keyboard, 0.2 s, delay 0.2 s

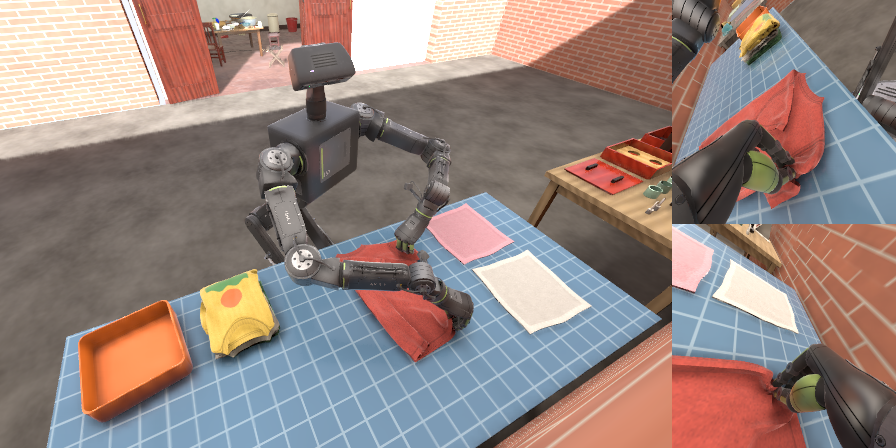R 341 796 471, 13 99 -1, 99 -13 -9, 0, tips 15 41 125, 23 51 126, 3 49 125, -13 47 122, -28 49 110. L 238 782 735, 9 99 7, 81 -11 57, 0, tips 15 -35 125, 21 -49 125, 5 -51 125, -13 -47 122, -27 -49 109. Base. Camera 1607, 0 68 74, 100 0 0

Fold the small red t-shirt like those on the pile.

R> a5 r5 s2 k1 q4 l3 L> a13 r14 s8 i2 e1 l2
